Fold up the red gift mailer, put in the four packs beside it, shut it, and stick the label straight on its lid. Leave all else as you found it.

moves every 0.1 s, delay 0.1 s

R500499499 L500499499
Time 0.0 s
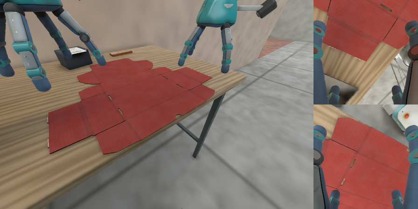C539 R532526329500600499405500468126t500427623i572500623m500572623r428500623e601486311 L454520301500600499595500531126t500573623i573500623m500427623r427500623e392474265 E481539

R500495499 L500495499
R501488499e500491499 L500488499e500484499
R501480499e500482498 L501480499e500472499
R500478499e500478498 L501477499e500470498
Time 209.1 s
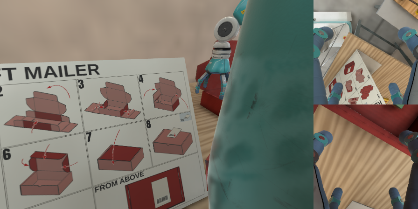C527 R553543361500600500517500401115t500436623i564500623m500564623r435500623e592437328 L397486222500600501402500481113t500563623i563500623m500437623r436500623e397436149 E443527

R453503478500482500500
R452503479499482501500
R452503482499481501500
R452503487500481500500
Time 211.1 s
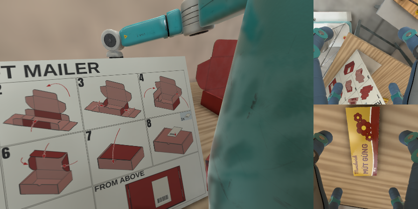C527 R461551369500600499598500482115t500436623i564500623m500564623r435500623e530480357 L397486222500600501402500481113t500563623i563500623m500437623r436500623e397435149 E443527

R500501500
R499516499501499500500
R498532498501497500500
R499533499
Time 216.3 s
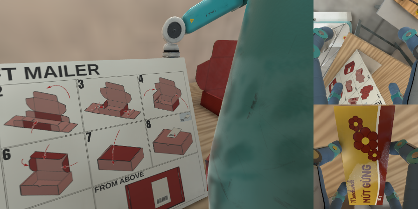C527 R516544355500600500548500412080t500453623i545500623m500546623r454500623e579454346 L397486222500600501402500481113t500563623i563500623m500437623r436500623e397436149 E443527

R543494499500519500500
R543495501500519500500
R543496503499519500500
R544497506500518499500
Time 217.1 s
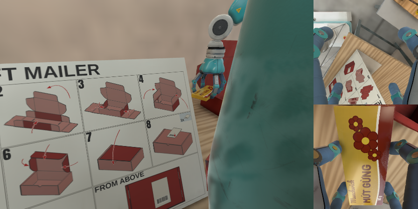C527 R556542361500600500497500400080t500453623i545500623m500546623r454500623e593436326 L397486222500600501402500481113t500563623i563500623m500437623r436500623e397436149 E443527

R551501523500514500500
R551500524500514500500
R551501524500514500500
R551501524501514500500
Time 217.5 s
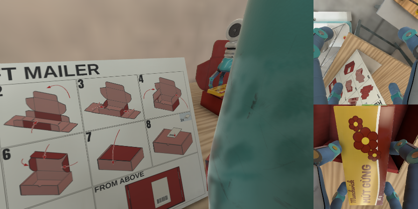C527 R578543371500600499476499403080t500453623i545500623m500546623r454500623e595436324 L397486222500600501402500481113t500563623i563500623m500437623r436500623e397436149 E443527

R550501523501514500500
R547500522500513500500
R530499514500508499500
hold
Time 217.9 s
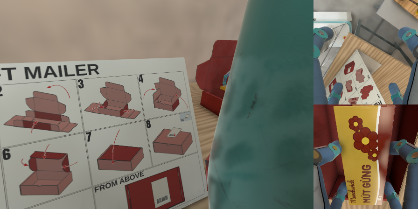C527 R597543379500600500459500409080t500453623i545500623m500546623r454500623e596439327 L397486222500600501402500481113t500563623i563500623m500437623r436500623e397436149 E443527

hold
hold
R501515500
R501530500
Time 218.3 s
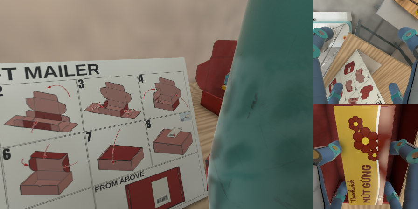C527 R597546379500600500459500409080t500453623i545500623m500546623r454500623e595440328 L397486222500600501402500481113t500563623i563500623m500437623r436500623e397436149 E443527

R499536500
R499533500
R500526500
R501517500
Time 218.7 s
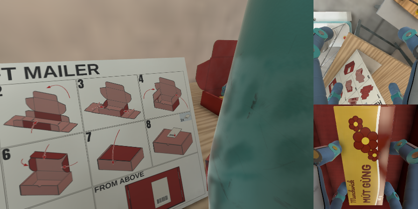C527 R597560379500600500459500409080t500453623i545500623m500546623r454500623e591448336 L397486222500600501402500481113t500563623i563500623m500437623r436500623e397436149 E443527

R501508500i466501491m499465491r535501490
hold
hold
R500500499i466501491m499465491r535501491
R500500499500500501500t500517497i474501494m499473494r527501494
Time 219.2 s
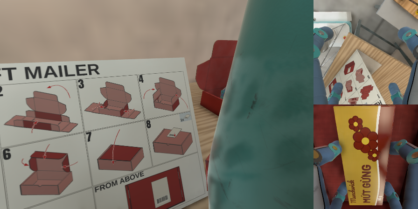C527 R597562379501600500459500409080t500453623i545500623m500546623r454500623e590450337 L397486222500600501402500481113t500563623i563500623m500437623r436500623e397436149 E443527

Rt500506499i491500499m500491499r510500499
Rt500499500i501500500m500501500r499500500
Rt500498500i502500500m500502500r498500500
Rt500497500i503500500m500503500r497500500
Rt500496500i503500500m500503500r496500500
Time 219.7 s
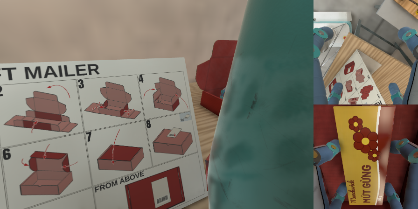C527 R597563379500600500459500409086t500450623i548500623m500549623r451500623e590450337 L397486222500600501402500481113t500563623i563500623m500437623r436500623e397436149 E443527

Rt500488500i513500500m500512500r488500500
Rt500479500i521500500m500520500r479500500
R500498500t500483501i522500500m500521500r479500500
Ri514500500r487500500
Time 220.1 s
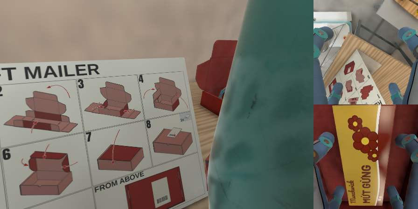C527 R597563379500600500459500409123t500431623i567500623m500567623r432500623e590450337 L397486222500600501402500481113t500563623i563500623m500437623r436500623e397436149 E443527

Rt500497500
Rm500501500
hold
hold
hold
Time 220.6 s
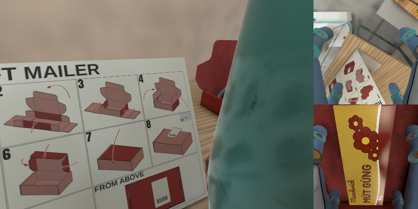C527 R597562379500600500459500409126t500428623i573500623m500573623r427500623e590450337 L397486222500600501402500481113t500563623i563500623m500437623r436500623e397436149 E443527

hold
R500498499
hold
R500495500
R500478500
R500459499e516479476
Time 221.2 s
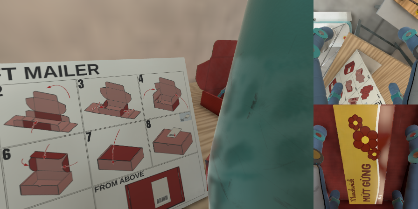C527 R597561379500600500459500409126t500428623i573500623m500573623r427500623e592447335 L397486222500600501402500481113t500563623i563500623m500437623r436500623e397436149 E443527

R497449496
R490452493500501500500
R478463489499504500500
R465474484499507500500
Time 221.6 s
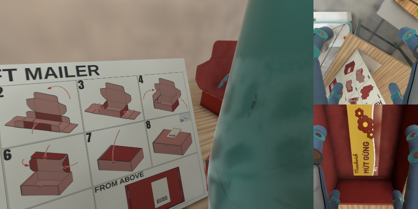C527 R593541377500600501458501409126t500428623i573500623m500573623r427500623e597437324 L397487222500600501402500481113t500563623i563500623m500437623r436500623e397436149 E443527

R458482481500507500500
R456486480500507501500
R455488479500508501500e496491494
R455488479499508501500
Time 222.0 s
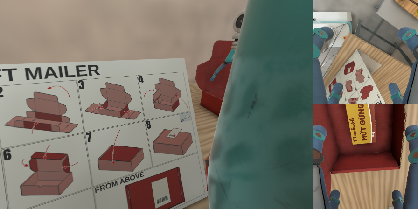C527 R575534370500600500448500414126t500428623i573500623m500573623r427500623e595430320 L397487222500600501402500481113t500563623i563500623m500437623r436500623e397436149 E443527

R455488480499507501500
R455488481500507500500
R454486487500509500500
R454484496499510501500
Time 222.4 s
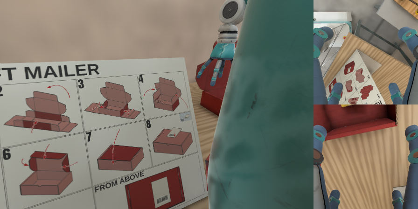C527 R555529362501600501439501421126t500428623i573500623m500573623r427500623e591428321 L397486222500600501402500481113t500563623i563500623m500437623r436500623e397436149 E443527

R456483507499511501500e495514520
R458481516500512501500
R458480521500513501500
R462481520499512500500
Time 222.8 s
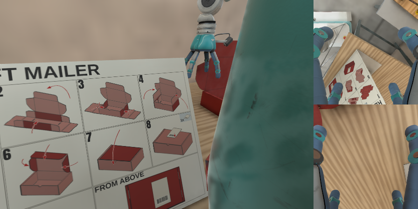C527 R536522366500600500427500432126t500428623i573500623m500573623r427500623e588435330 L397486222500600501402500481113t500563623i563500623m500437623r436500623e397436149 E443527

R477488512500507500500
R492495504
R500498500
hold
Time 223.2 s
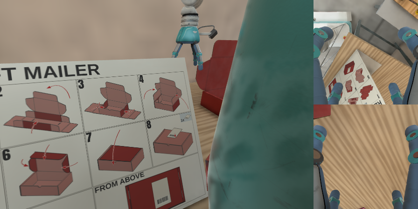C527 R528518371500600500421500439126t500428623i573500623m500573623r427500623e586439335 L397486222500600501402500481113t500563623i563500623m500437623r436500623e397436149 E443527

hold
hold
B500500502
B499500509
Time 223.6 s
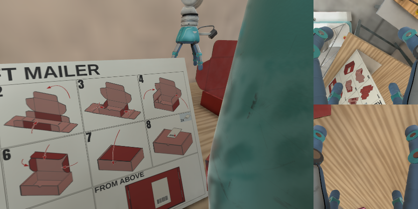C527 R528518371500600500421500439126t500428623i573500623m500573623r427500623e586439335 L397486222500600501402500481113t500563623i563500623m500437623r436500623e397436149 E443527

B498500519
B498500530
L501498498 B497501540
R499499500 B496502548
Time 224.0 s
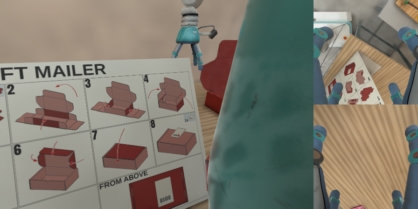C527 R528518371500600500421500439126t500428623i573500623m500573623r427500623e584439336 L397486222500600501402500481113t500563623i563500623m500437623r436500623e398436147 E443527

L500499499 B495503556
R499499500 B495504563
L501499499 B495505570
B494507577
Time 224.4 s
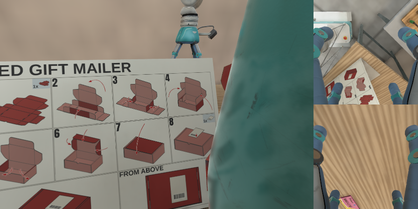C527 R528518371500600500421500439126t500428623i573500623m500573623r427500623e583440337 L397486222500600501402500481113t500563623i563500623m500437623r436500623e399436146 E443527

B494508582
B494510587
L500499499 B494512589
R498499500 B493514590
